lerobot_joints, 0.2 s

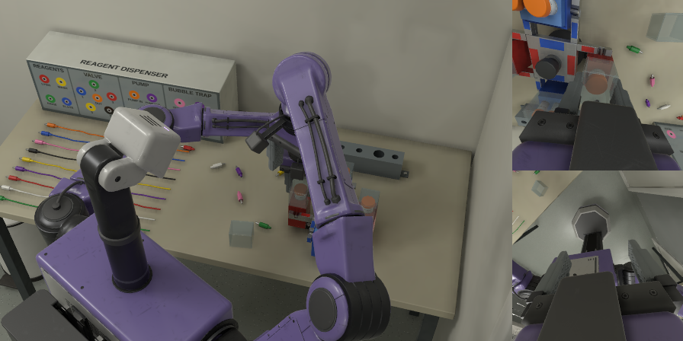R joints 165 30 66 87 32 -148 115, 334 -131 560, 0 0 -100, 0 -100 0, 94. L joints 95 17 79 64 -51 -101 -77, 609 85 143, 0 0 -100, -44 90 0, 45. Torso joints 749. Base. Camera -290 -631 1414, 50 48 -72, 68 -74 -2
{"right_j1.pos": 164.6, "right_j2.pos": 30.2, "right_j3.pos": 66.2, "right_j4.pos": 86.6, "right_j5.pos": 31.6, "right_j6.pos": -147.8, "right_j7.pos": 115.3, "right_grip.pos": 100, "left_j1.pos": 94.9, "left_j2.pos": 17.0, "left_j3.pos": 79.2, "left_j4.pos": 63.8, "left_j5.pos": -50.6, "left_j6.pos": -100.6, "left_j7.pos": -76.7, "left_grip.pos": 48, "t1.pos": 749.3, "forward.pos": 0.0, "left.pos": 0.0, "turn_left.pos": 0.0}

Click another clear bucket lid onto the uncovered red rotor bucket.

{"right_j1.pos": 164.6, "right_j2.pos": 30.3, "right_j3.pos": 66.2, "right_j4.pos": 86.7, "right_j5.pos": 31.5, "right_j6.pos": -147.8, "right_j7.pos": 115.3, "right_grip.pos": 100, "left_j1.pos": 94.8, "left_j2.pos": 16.9, "left_j3.pos": 79.1, "left_j4.pos": 63.5, "left_j5.pos": -50.7, "left_j6.pos": -100.5, "left_j7.pos": -77.0, "left_grip.pos": 61, "t1.pos": 749.4, "forward.pos": -0.1, "left.pos": 0.0, "turn_left.pos": 0.0}
